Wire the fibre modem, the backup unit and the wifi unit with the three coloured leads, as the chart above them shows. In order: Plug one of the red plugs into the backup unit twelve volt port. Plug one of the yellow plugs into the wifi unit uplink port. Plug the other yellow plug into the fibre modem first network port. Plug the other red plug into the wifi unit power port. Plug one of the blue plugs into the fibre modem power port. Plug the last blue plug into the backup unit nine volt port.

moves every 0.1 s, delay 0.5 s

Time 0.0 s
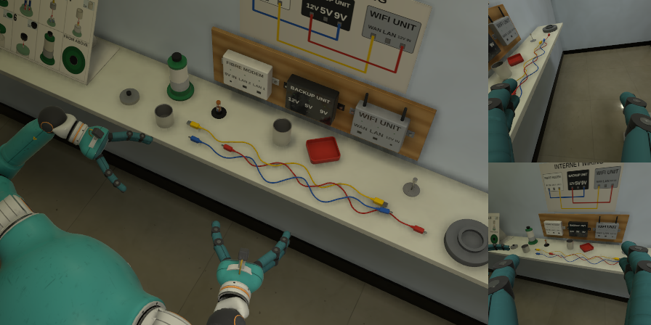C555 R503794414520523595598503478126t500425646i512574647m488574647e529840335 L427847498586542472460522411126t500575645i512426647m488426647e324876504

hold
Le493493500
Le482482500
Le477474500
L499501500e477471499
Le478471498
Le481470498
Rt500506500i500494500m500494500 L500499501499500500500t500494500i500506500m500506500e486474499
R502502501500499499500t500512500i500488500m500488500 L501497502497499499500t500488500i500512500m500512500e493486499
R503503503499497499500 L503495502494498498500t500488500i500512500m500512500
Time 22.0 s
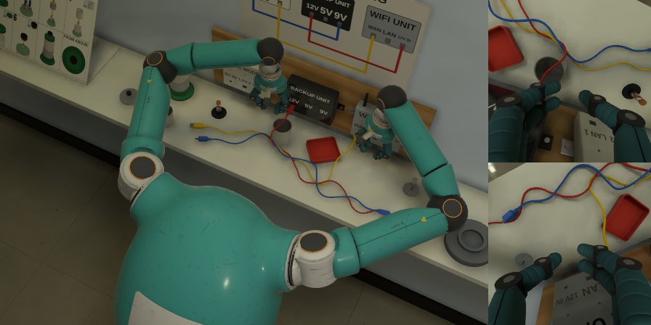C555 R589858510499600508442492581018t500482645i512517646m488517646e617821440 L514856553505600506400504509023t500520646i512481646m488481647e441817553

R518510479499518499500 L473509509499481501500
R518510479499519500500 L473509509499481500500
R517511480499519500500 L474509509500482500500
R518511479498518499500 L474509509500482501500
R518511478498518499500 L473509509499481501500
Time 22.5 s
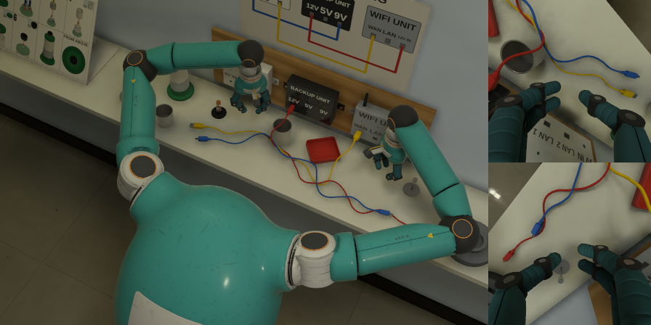C555 R597863499503600506471495596021t500480646i512518646m488518647e619819425 L502859555502600506403503477023t500520646i512481646m488481647e428816553

R517511479499519500500 L474510509499481500500
R517511478499519500500 L474510509500481500500
R516512477498518500500 L474509509500482500500
R515512478498517500500 L474509509500482500500
R514510481499515500500 L475509508500481500500
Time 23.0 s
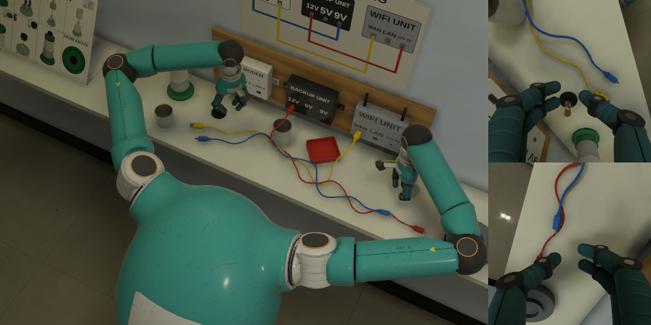C555 R607869487505600502506497600021t500481646i512518646m488518647e619816412 L487864560499600505417502444023t500520646i512481646m488481647e414818551

R510507487500511500500 L480510504499481501500
R506504492500507500500 L485510500499481501500e490498494
R502502496 L491510497500482500500e491498495
L495509494500482500500e494501497
L496509494500483500500e496501498
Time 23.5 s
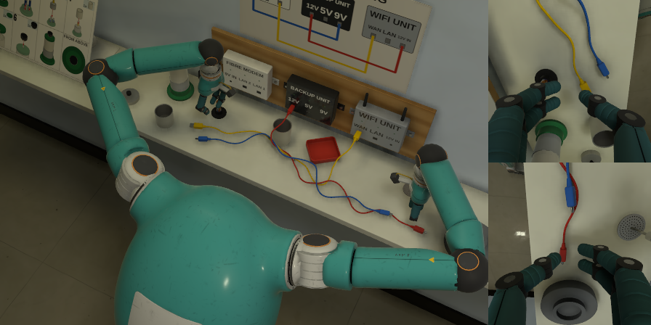C555 R615875474505600498539500592021t500481646i512518646m488518647e616812400 L473869565498600504443502418023t500520646i512481646m488481647e402818546

L497509494500485500500e497499498
L498506496500489500500e496499498
L499503497499493500500e497501499
hold
L500501500500499500500
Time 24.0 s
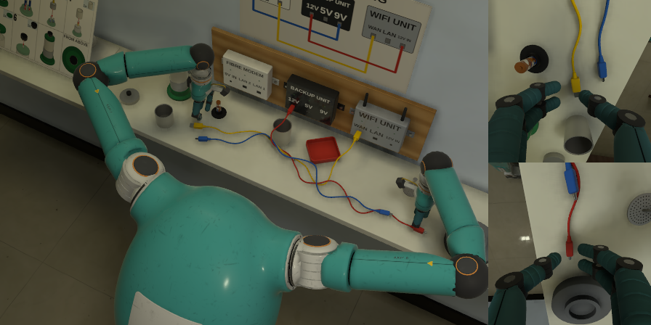C555 R617876472505600498544499590021t500481646i512518646m488518647e615812398 L468875564496600502474501403023t500520646i512481646m488481647e398818544

hold
hold
R500506500499501500500 L500505499
R501514500 L500512499
R501521500500501500500 L500518500500499500500
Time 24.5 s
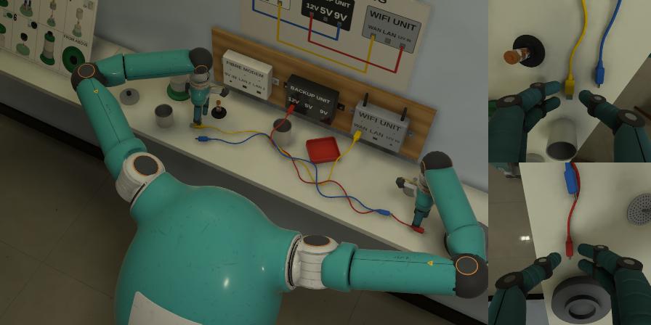C555 R617876472505600498544500590021t500481646i512518646m488518647e615811398 L467876562496600501486500401023t500520646i512481646m488481647e397818544

R500523500 L501520500
R500519499500501500500 L501517500
R500513500t500505499i500496500m500495499 L500513500t500496500i500504500m500504500
R500508500t500506499m500494499 L499507500t500495500i500505500m500505500
R500505500t500505500i500495500m500494500 L499505499t500495500m500505500
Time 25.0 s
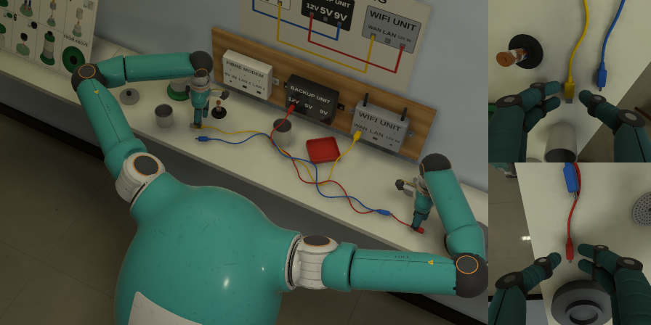C555 R617882472505600497546500589021t500481646i512518646m488518647e616813399 L467881562496600501487500401023t500520646i512481646m488481647e397820544

Rt500504500i500496500m500495500 Lt500495500i500505500m500505500
Rt500502500i500496500m500495500 Lt500495500m500505500
Rt500499500i500496500m500500499 Lt500495500i500505500m500503500
Ri500496500 Lt500500499i500504500m500500499
Ri500496500 Li500504500m500500499
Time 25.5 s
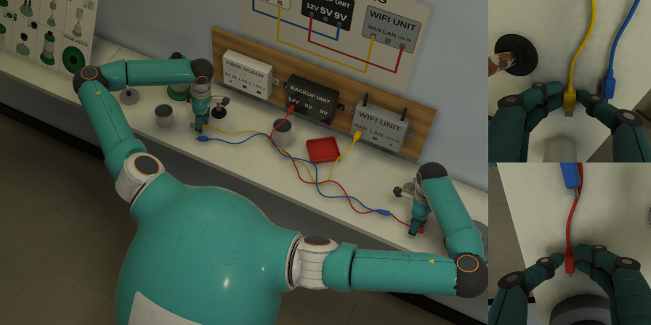C555 R617888472505600498546500589013t500485645i512516646m488514647e616815400 L467886562497600501487501401016t500517646i512484646m488485647e397822544

Ri500496500 Li500505500
Ri500496500
R499502499i500496500 Lt500501500i500504500
R499496499t500505498i500498499m500497499 Lt500496499i500502499m500503499
R499489499t500514494i500491496m500490496 L499504499t500486495i500508496m500510496
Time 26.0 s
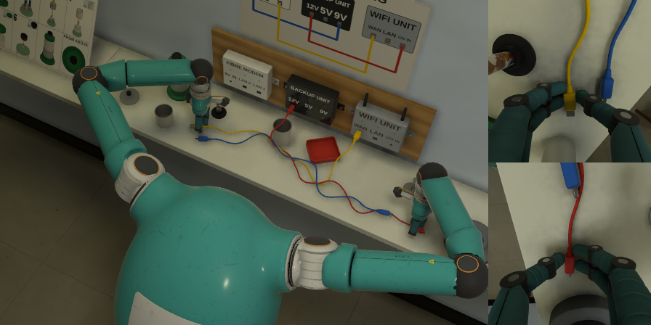C555 R617888472505600498546500589011t500485645i512511646m488514646e616815400 L467886562497600501487500401012t500517645i512489646m488486647e397822544

R500484500t500522489i500486492m500484493 L499498499t500478490i500514493m500517493
R500485500t500522488i500483491m500483492 L500491500t500477489i500516493m500517493
R500491501i500486493 L500485501i500517492m500517492
R500497500t500519490 L500484500
L500490500m500518492
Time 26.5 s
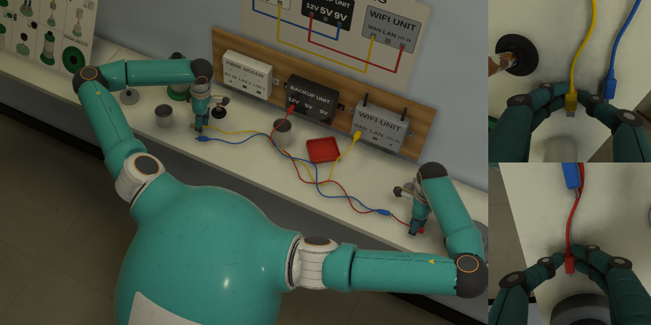C555 R617886472505600497546500589008t500486645i512509646m488513646e616814399 L467886562497600501487501401010t500517645i512491646m488488646e397822544

L500497500
R500500500
hold
R500501500
R500506500 L501499499500502500500
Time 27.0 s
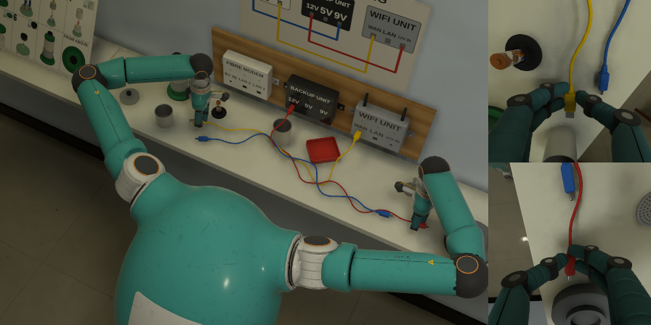C555 R617882472505600497546500589003t500490643i512507645m488513646e616813399 L467881562496600501487500401008t500515644i512492646m488488646e397820544

R500511500 L502497497500504500500
R500513500 L503494494500509500500
R501513500t500514493i500489495m500487495 L504491491501513500500
R500508500t500505498i500496499m500495499 L504489489501516500500
Rt500499500i500501500m500501500 L505489489500517500500
R500502500t500498500i500502500m500502500 L506489488500518500500
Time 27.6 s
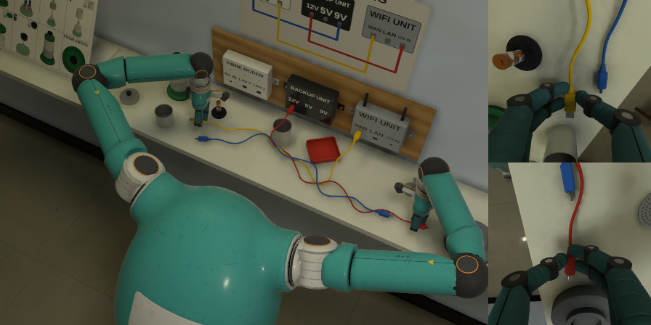C555 R617884472505600497546500589003t500490643i512507645m488513646e616814399 L467880562496600501484500401008t500515644i512492646m488488646e397820544

Rt500497500i500504500m500503500 L506488488500519499500
Rt500497500i500505501m500504500 L506489489500518499500e500493499
R500500500t500494501i500512501m500504500 L506490490501518500500
R500495500t500493501i500511501 L507492491501518500500
R500488500t500496501i500508501m500502500 L508493493500518499500
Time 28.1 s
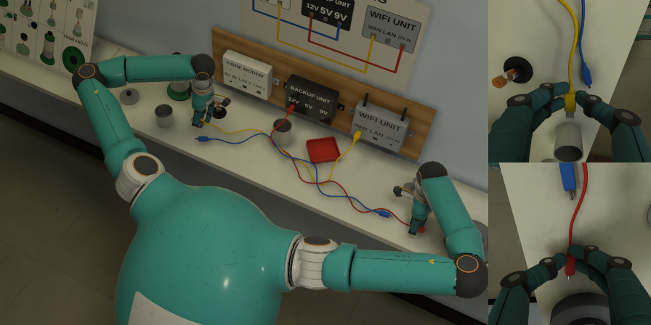C555 R617887472505600497546500589006t500487644i512507645m488514646e616815399 L470874556497600503456502410008t500515644i512492646m488488646e398818544

R500480500t500498501i500503501 L508495494500518499500
R500476500 L509496495500518500500
R500479500 L509497497500518500500
R500485500m500501500 L510497497500518499500
R500493500 L509497496500518499500
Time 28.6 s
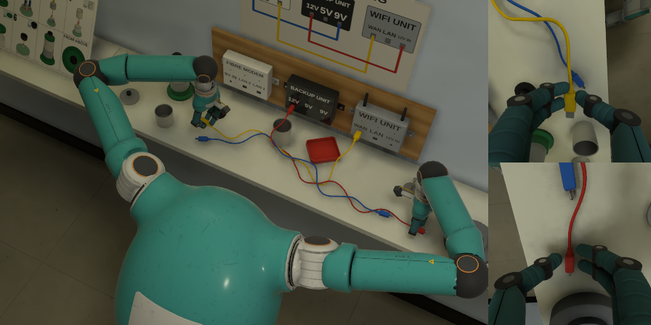C555 R617885472505600497546500589022t500480645i512519646m488518646e616814399 L473869550500600506428504431008t500515644i512492646m488488646e399816545

L509497496501518499500
L510497496501518499500
L510497496500518499500
L509497497500518499500
L509497497500518499500
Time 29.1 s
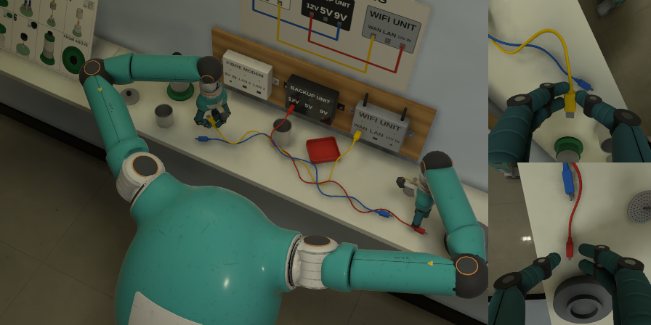C555 R617876472505600497546500589023t500480645i512519646m488519646e615812398 L478867548503600506409505460008t500515644i512492646m488488646e403817547

L510497498500518499500e508497502
L511497500500518499500e508499503
L515498507499518499500e512503505
L519500515499518499500
L523500523500518499500
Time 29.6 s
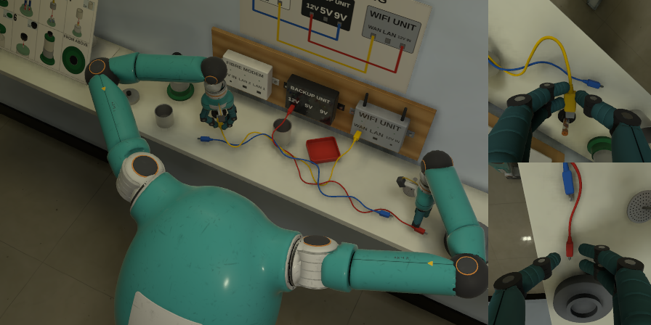C555 R617876472505600497546500589023t500480645i512519646m488520646e615812398 L484865546507600505400507494008t500515644i512492646m488488646e406818548

R500500500 L524500527500518499500
L524500526500517499500
L521500523500514499500
L515500517501510500500
L509500510501506500500
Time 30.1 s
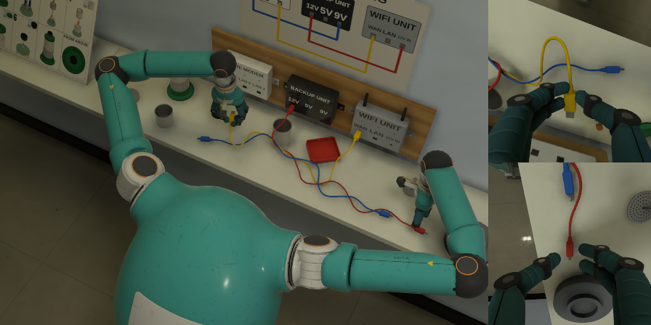C555 R617876472505600497546500589023t500480645i512519646m488520646e615812398 L493865551510600501404509528008t500515644i512492646m488488646e414820551

L504500504
hold
hold
R500504500501501500500 L502499504500501499500
R501509500501502499500t500503499i500498499m500498499 L505498508
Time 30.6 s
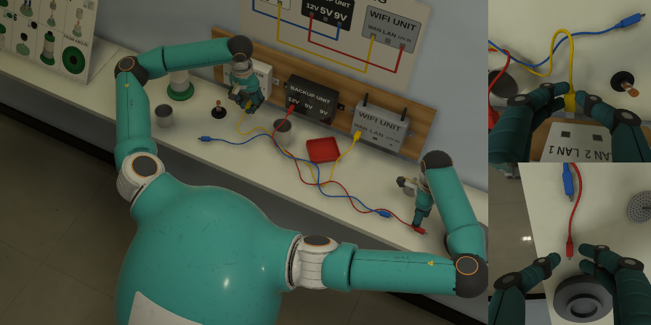C555 R617876472505600497546500589023t500480645i512519646m488520646e615812398 L503864562511599499414510549007t500515644i512492646m488488646e425822554

R501516499501503499500t500501500i500499500m500499500 L506498510499501499500
R501521499501504499500t500503499i500497499m500498499 L506498511
R502519499501503499500t500507498i500495499m500495499 L506498509
R501516499500502499500t500510497i500493498m500493498 L504499507
R500512500t500498501i500501501m500501501 L503500507501500499500
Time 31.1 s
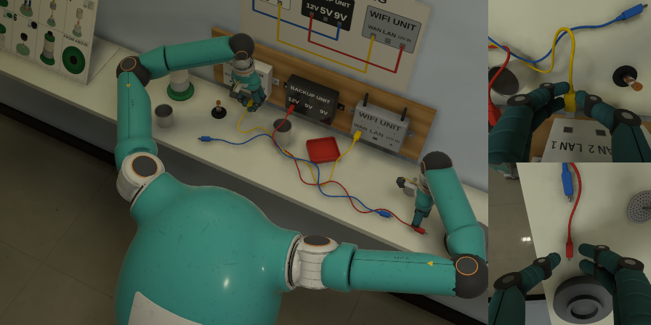C555 R617878472505600498548499588022t500480645i512519646m488519646e615812398 L504864564512599499414511550007t500515644i512492646m488488646e426822554

R500509500t500499502i500499501m500500501 L504501508503500499500
R500506500t500495503i500499502m500504502 L505500509504500498500
R500505500t500498501i500497501m500502501 L505500509504500498500
Ri500496500 L505501511504499498500
Ri500495500 L506501512503499498500
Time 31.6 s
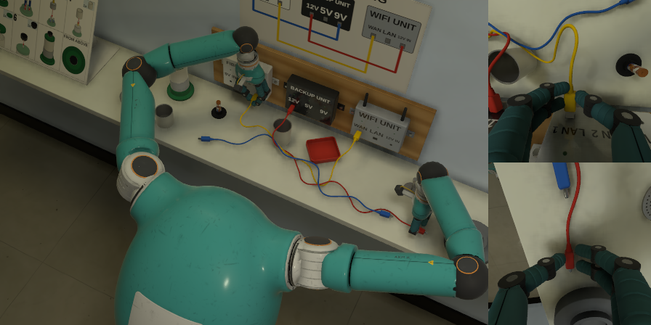C555 R617887471507600499552498586009t500488643i512514645m488514645e616814399 L507863568513599498415512551008t500515644i512492646m488488646e429823554

Ri500495500 L505501509
Ri500495500
Ri500495500 L503501506500500500500
Ri500495500 L501500504498500501500e502497500
Ri500495500 L500500501497499501500e502496500
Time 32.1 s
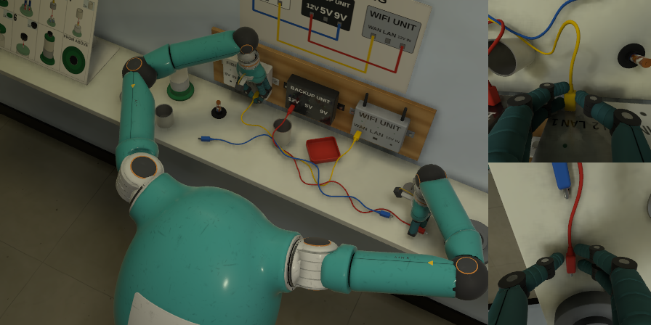C555 R617888471507600499552497586014t500484645i512512647m488518647e616814399 L508863571515599503415511551008t500515644i512492646m488488646e429823554

R500503500i500499500m500499500 L499499499497499501500
R500498499t500510497i500493497m500492498 L499500498498500501500
R500491499500500500500t500519492i500487494m500485495
R500484500t500524488i500482490m500482492
R500484500t500519491i500484492m500486494
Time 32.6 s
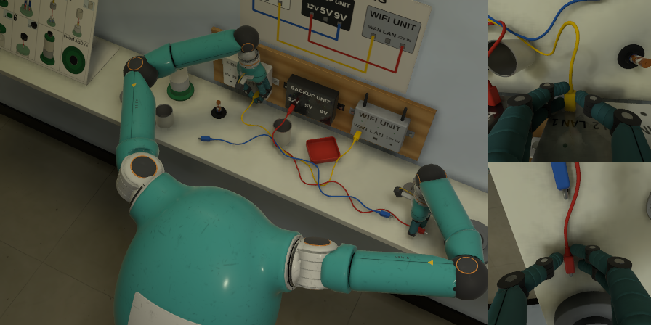C555 R617888472507600499552497585014t500483645i512508647m488518647e616814399 L508863571513599500415512551008t500515644i512492646m488488646e430822554

R500491499m500486494
hold
R500499500t500519491i500483492m500486494
Rm500485494
Rt500520490
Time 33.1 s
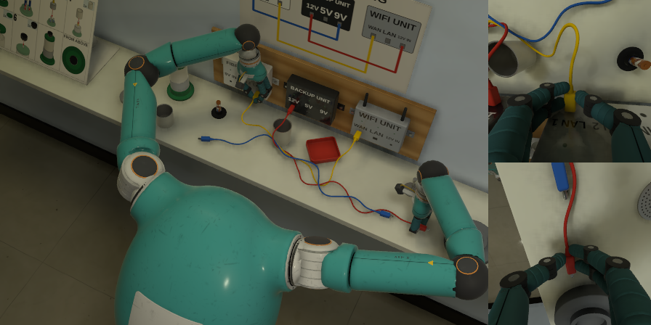C555 R617883472507600499552497585006t500487644i512507646m488513645e615813398 L508863570513599498415512551008t500515644i512492646m488488646e430822554

hold
R499499501500499500500t500521489i500482491m500484493 L499500499499500500500t500481491i500514493m500515493
R498497503500497500500 L500500499t500491496i500504497m500506497
R496494506500493500500 Lt500503500i500492500m500496500
R494490509500489500500 L500500500t500507501i500488501m500492500
R493486513500486500500e502499510 L499497500t500508501i500487501m500492500
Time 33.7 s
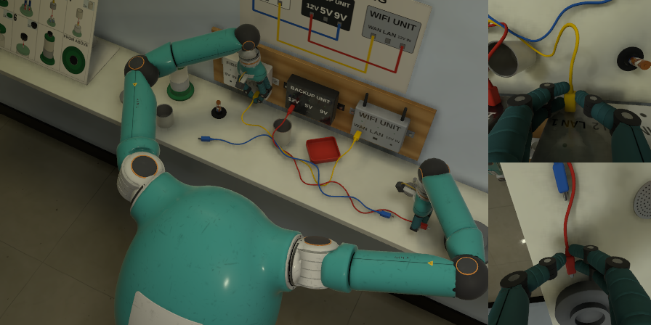C555 R618882472507600499552497585006t500488644i512507646m488513646e615812398 L508863570513599498415512551008t500515644i512492646m488488646e430822554

R492484515500483500500e503501512 L498491499501500500500i500492501
R491484517501482500500 L495486497501497500500t500502501
R491486516500483501500 L491483495501493500500m500499500
R490486517500482501500 L487486493501489500500
R490489517501482500500 L485493493501484500500
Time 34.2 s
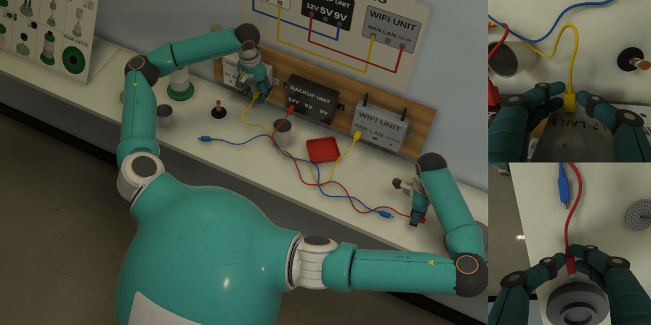C555 R615878476507600500538497593006t500488644i512507646m488513646e616813401 L508863570513599497415512551021t500520645i512482646m488482646e431822554

R491492517501482500500 L484499493501482501500t500498499i500501500
R491494516500482500500 L483500492500482501500t500491497i500505499m500505499
R491495516500482500500 L483500492500482501500t500497499i500501500m500501500
R491496516501482501500 L483500492500481501500t500492498i500506499m500506499
R491496517501482501500 L484501492500482501500t500503502i500500501m500501501
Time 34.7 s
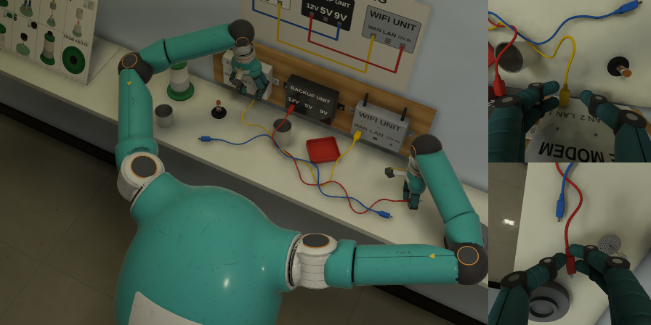C555 R610870485506600504504496600006t500488644i512507646m488513646e618816409 L503856568513599502407511536026t500522646i512479646m488479646e425818553

R491496517500482500500e500503517 L484502493500482501500t500498500i500503500m500502500
R491496516500482500500e499501517 L485504495500482501500t500504502i500498501m500499501
R491496516501482500500 L485506496499482501500i500499500e488495495
R491496517501482501500 L486507496499481501500e490497496
R491496517500482501500 L487507497500481501500e490498496
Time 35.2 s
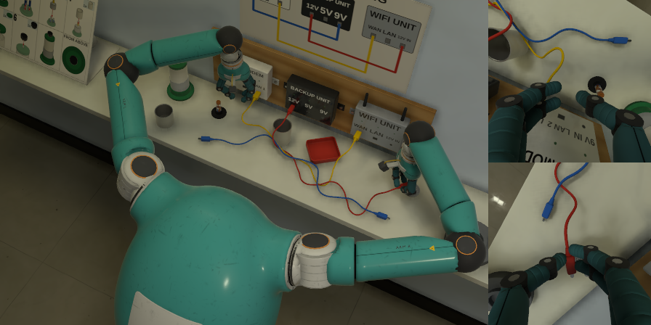C555 R605867495503600506470495595006t500488644i512507646m488513646e619820418 L493856564509599506400509502015t500515644i512483646m488483646e416817551

R491499517500483500500 L487509498500482501500t500501500
R491499518500482500500 L486509498499482501500
R492500517500483500500 L486509497499482501500
R493500515501485500500 L487508498500482501500
R495500512501488500500 L487508498500482501500
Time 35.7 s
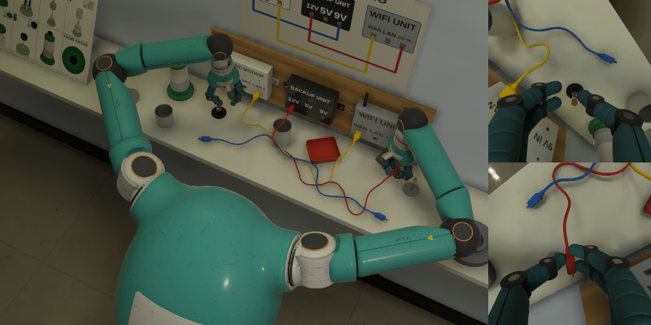C555 R600865504500600507439495579006t500488644i512507646m488513646e619821428 L485859561505600508406507467020t500519646i512482646m488482647e410816549

R496500508500492500500 L487509498499482501500
R498500504500496500500 L486509498499482501500
R499500502500498500500 L486509498499482501500
L487509497499482501500
L489508496499482500500
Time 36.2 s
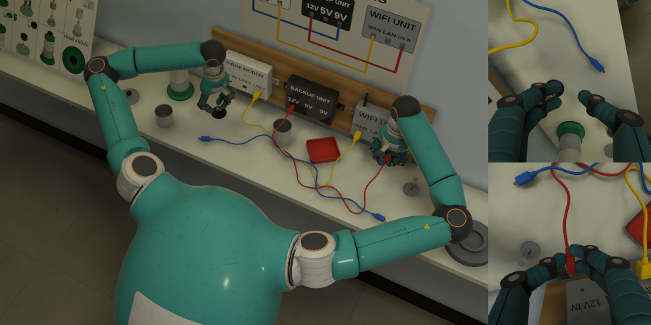C555 R596865513498600507419494558006t500488644i512507646m488513646e617823438 L478864560500600508423505437020t500519646i512482646m488482647e404816547

L492508494500482500500
L496509492500481501500
L500509489499482501500
L503510487499482500500
L504509487499483500500e502499501
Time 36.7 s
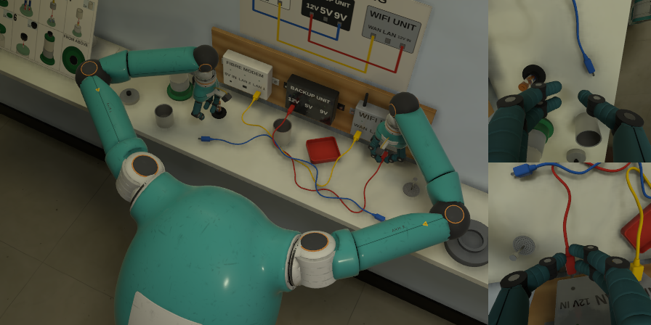C555 R596865514498600507416495554006t500488644i512507646m488513646e617824439 L470869559497600505449503414020t500519646i512482646m488482647e399817545

L504508488499484500500
L503506491499487500500
L502504493500492500500
L501502496500496500500
L501501499
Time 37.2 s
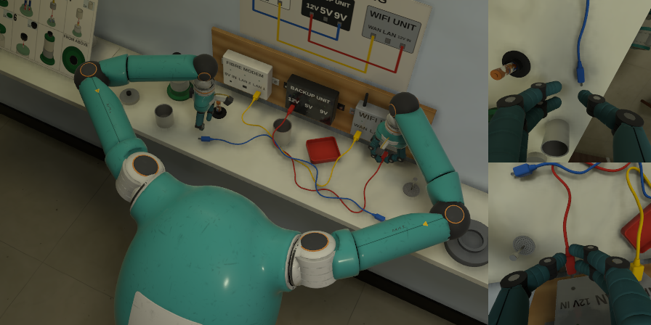C555 R596865514498600507416495554006t500488644i512507646m488513646e617824439 L470875553494600502482501402020t500519646i512482646m488482647e399817545

hold
hold
hold
R503500504500500501500 L502505500
R506500508499500501500 L504512499500502500500
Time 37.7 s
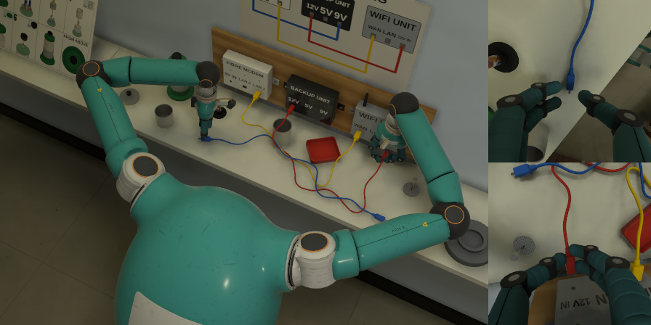C555 R596865514498600507416495554006t500488644i512507646m488513646e617824439 L471876550494600501496500400020t500519646i512482646m488482647e400818545

R506500510 L504518499
R505500510 L504520500500502500500
R504500508 L503517500
R504500507501500500500 L501513500t500495500i500504500m500504500
R504500508503500499500 L500507500t500494500m500505500
R505500509504500498500 L499504499m500505500
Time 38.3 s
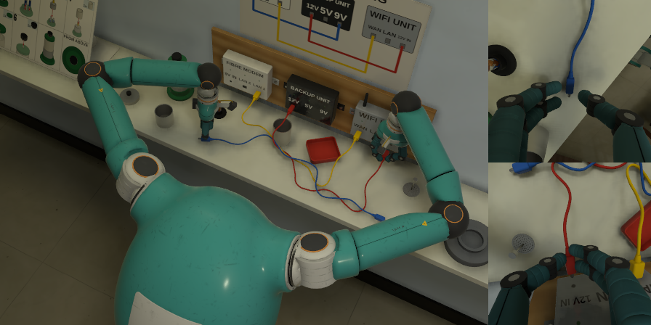C555 R597865516497600506416494554006t500488644i512507646m488513646e616825442 L472880550494600501494500400020t500519646i512482646m488482647e402820546

R505501510504500498500 Lt500494499i500504500m500505500
R505501511 L500505502t500494500i500504500m500505500
R505500509503500499500 Li500504500m500501500
R504500506502500499500 Lt500500499i500504501
R502500504500501500500 L500505502500500500500t500498499i500501500m500503499
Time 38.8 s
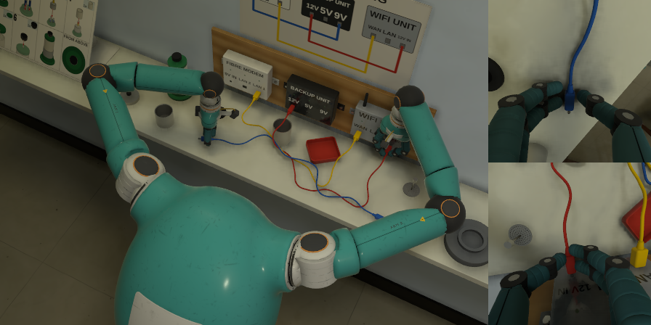C555 R600865520498600508416494554006t500488644i512507646m488513646e616825444 L473886549494600501493500400014t500516646i512485646m488485647e403823547

R501500502498501501500 Lt500489495i500506497m500510496
R500500500498500502500 Lt500479491i500511495m500516493
R499499498497500502500 L499503501t500474486i500516492m500520491
L499497501t500475487
L499490501
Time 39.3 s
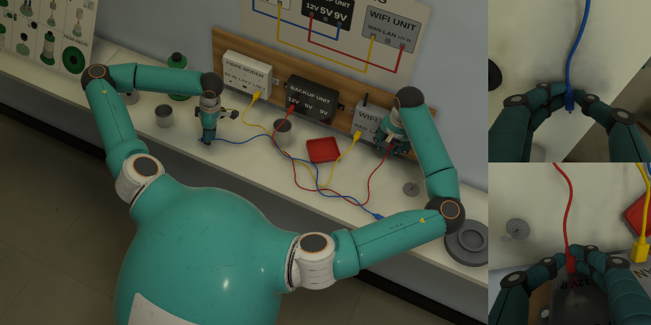C555 R600865521499600509416494554006t500488644i512507646m488513646e615825444 L473886549495600501493500400009t500514646i512489646m488487647e402823547

L500485500t500477488i500516493
L500485500
L500490500
hold
hold
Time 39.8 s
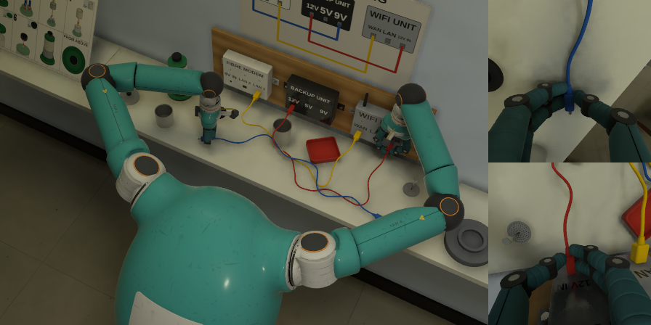C555 R600865521496600506416494554006t500488644i512507646m488513646e615825446 L473886550495600500493500400005t500511645i512490646m488488647e402822547

hold
Rt500518491i500484492m500486494 L500498500500502500500
R499500499t500508496i500495496m500493497 L501496502500505500500
Rt500496500i500508499m500503500 L501493504500510500500
R500499499t500492501i500512500m500506501 L502490505500514500500
